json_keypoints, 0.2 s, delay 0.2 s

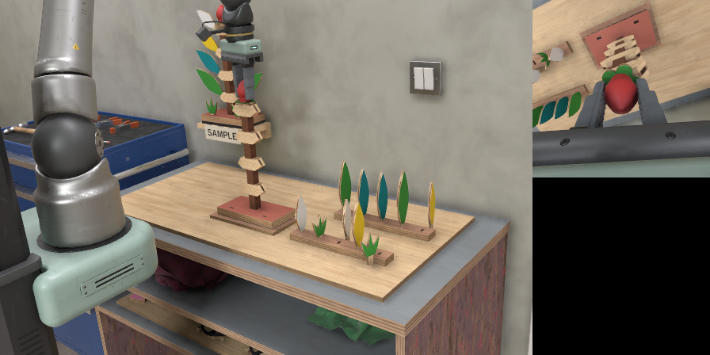R 516 26 324, 0 0 -100, 29 96 0, 33. Base. Camera -467 -902 593, 70 63 -33, 65 -76 -8
{"arm": {"points": [516.2, 25.6, 443.8, 508.6, 0.5, 323.8, 523.9, 50.9, 323.9]}, "base": [0.0, 0.0, 0.000]}

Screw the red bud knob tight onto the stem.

{"arm": {"points": [515.6, 26.4, 443.8, 497.0, 10.8, 323.8, 534.3, 42.1, 323.8]}, "base": [0.0, 0.2, 0.000]}
